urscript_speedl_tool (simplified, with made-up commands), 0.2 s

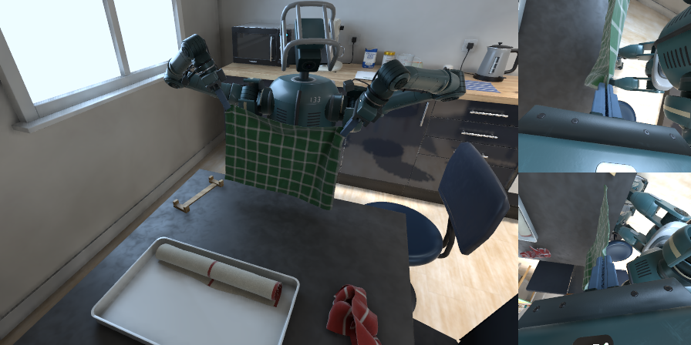R -112 340 968, 45 89 -5, -10 11 99, 2. L 267 371 820, -39 88 28, 34 -14 93, 2. Base. Camera 705, 0 54 84, 100 0 0

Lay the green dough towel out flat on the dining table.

right: speedl(in_tool([0.022, 0.047, 0.029, -0.08, -0.07, 0.62]), a=5)
right: rq_move(255)
left: speedl(in_tool([0.013, 0.041, -0.054, -0.08, -0.13, 0.04]), a=5)
left: rq_move(254)
set_base([0.000, 0.000, 0.00])
